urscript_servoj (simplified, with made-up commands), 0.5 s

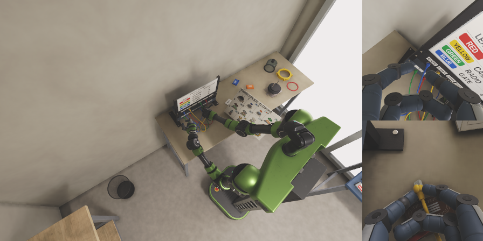R joints -10 31 48 138 54 22, 677 -246 870, -11 -50 -86, -99 11 6, 0, tips 0 -16 148, 12 8 143, -12 -22 98. L joints -3 5 115 -123 52 -87, 660 95 1151, 81 -21 -55, 14 -83 53, 0, tips 0 13 146, 12 -21 146, -12 22 97. Torso joints 728. Base. Camera 146 537 2552, 35 -27 -89, -68 -73 -5
right: servoj([-0.1697, 0.5493, 0.8298, 2.4010, 0.9359, 0.3895])
right: rq_move(255)
right: set_thumb([0.000, -0.016, 0.148])
right: set_index([0.012, 0.008, 0.143])
right: set_middle([-0.012, -0.022, 0.098])
left: servoj([-0.0512, 0.0883, 2.0009, -2.1519, 0.9114, -1.5200])
left: rq_move(255)
left: set_thumb([0.000, 0.013, 0.146])
left: set_index([0.012, -0.021, 0.146])
left: set_middle([-0.012, 0.022, 0.097])
set_torso([0.728])
set_base([0.000, 0.000, 0.0000])

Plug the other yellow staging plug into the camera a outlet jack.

right: servoj([-0.1696, 0.5507, 0.8268, 2.4003, 0.9358, 0.3903])
right: set_thumb([0.000, 0.017, 0.132])
right: set_index([0.012, -0.015, 0.129])
right: set_middle([-0.012, -0.022, 0.097])
left: set_index([0.012, -0.022, 0.146])
